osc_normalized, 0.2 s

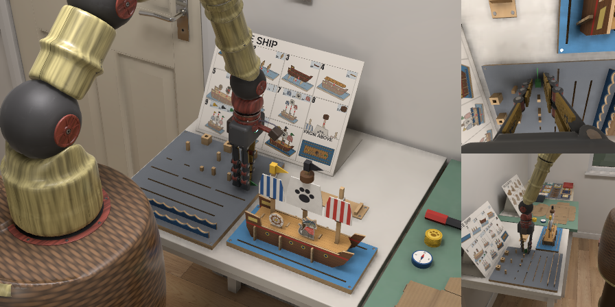R 615 79 28, -1 3 -100, -98 -20 0, 26. Base. Camera -508 -922 1207, 59 55 -59, 67 -74 -2

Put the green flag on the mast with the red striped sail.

[0.000, 0.000, 0.000, 0.000, 0.000, 0.000, 0.85, 0.000, 0.000, 0.000]
